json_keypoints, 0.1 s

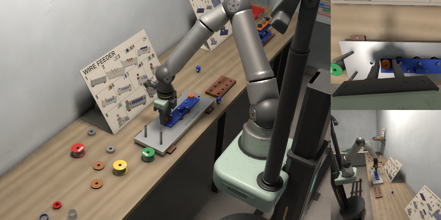R 438 53 61, 0 0 -100, 12 -99 0, 35. Base. Camera -342 1155 1201, 45 -63 -63, -82 -58 0
{"arm": {"points": [438.2, 53.2, 181.4, 435.1, 80.9, 61.5, 441.5, 25.8, 61.4]}, "base": [0.0, 0.0, 0.000]}

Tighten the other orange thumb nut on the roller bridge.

{"arm": {"points": [437.6, 53.4, 181.0, 434.5, 80.9, 61.0, 440.6, 25.8, 61.1]}, "base": [0.0, -0.1, 0.000]}
